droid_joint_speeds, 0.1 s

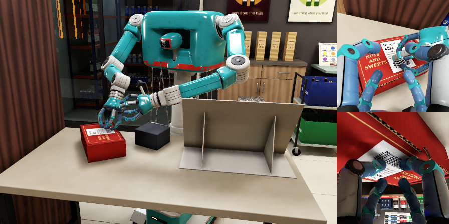R joints 45 11 -51 71 15 -66 5, 570 -51 92, 56 9 -82, 46 79 40, 29, tips 0 -21 123, 22 0 123, 0 21 123, -21 0 123. L joints 49 35 -66 74 139 -17 64, 567 42 182, 41 -85 -33, -39 -49 78, 50, tips 0 32 123, 32 0 123, 0 -32 123, -32 0 123. Torso joints 561. Base. Camera 1400 772 535, -81 -50 -31, -53 85 1

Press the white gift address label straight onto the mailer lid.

[-0.01, -0.05, -0.03, -0.13, -0.03, 0.10, 0.01, 0.77, 0.000, 0.000, 0.000, 0.000, 0.000, 0.000, 0.000, 0.000, 0.000, 0.000, 0.000, 0.000, -0.01, -0.02, 0.02, -0.04, 0.00, -0.03, -0.02, 0.60, 0.000, 0.000, 0.000, 0.000, 0.000, 0.000, 0.000, 0.000, 0.000, 0.000, 0.000, 0.000, 0.001, 0.000, 0.000, 0.00]
